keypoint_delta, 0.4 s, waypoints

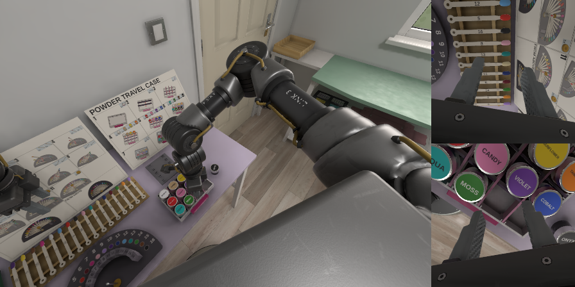R -75 598 265, 0 100 1, -20 -1 98, 46. L -505 493 170, 0 100 0, -54 0 84, 46. Base. Camera 674, 0 78 62, 100 0 0

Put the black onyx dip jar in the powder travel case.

R561509592516499505482500493 L501500501500499500500499500 B500500500
